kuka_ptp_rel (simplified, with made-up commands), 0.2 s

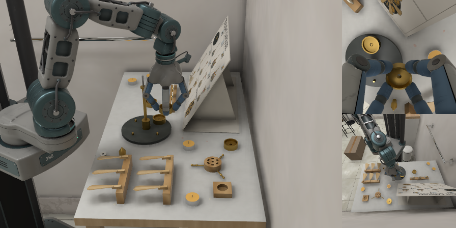R joints 4 -62 11 109 -5 61 120, 396 293 120, -4 2 -100, 53 -85 -4, 37, tips 0 -28 156, 28 0 157, 0 29 157, -29 0 157. Torso joints 577. Base. Camera 1058 -693 803, -47 72 -52, 85 53 -3

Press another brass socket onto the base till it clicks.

PTP_REL {A1 1.57, A2 -1.81, A3 1.37, A4 6.95, A5 -0.02, A6 -7.93, A7 1.64}
GRIP(22.2)
